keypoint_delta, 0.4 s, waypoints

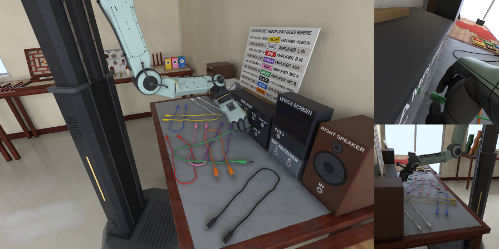R 243 482 782, 31 95 7, 23 0 -97, 10, tips 23 35 128, 24 77 130, 8 52 88, -14 48 78. Base. Camera 1310, -3 49 87, 100 6 0

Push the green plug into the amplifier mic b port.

R477503497511498491504498499t500500500i500500500m500500502r500500501
